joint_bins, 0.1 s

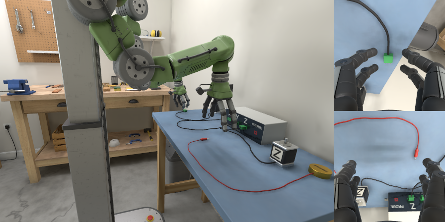R joints -8 -54 74 87 134 128 52, 354 -156 136, 8 1 -100, -1 100 1, 126, tips 18 -71 148, 18 71 147, -18 71 148, -18 -71 148. L joints 31 -7 14 99 147 112 40, 428 387 49, 23 7 -97, -29 96 0, 45, tips 18 31 146, 18 -30 146, -18 -31 147, -18 31 147. Torso joints 841. Base. Camera -14 -683 350, 28 92 -29, 96 -29 2

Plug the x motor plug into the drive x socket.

128 128 128 128 128 128 128 255 128 128 128 128 128 128 128 128 128 128 128 128 128 128 128 128 128 128 128 91 128 128 128 128 128 128 128 128 128 128 128 128 128 128 128 128
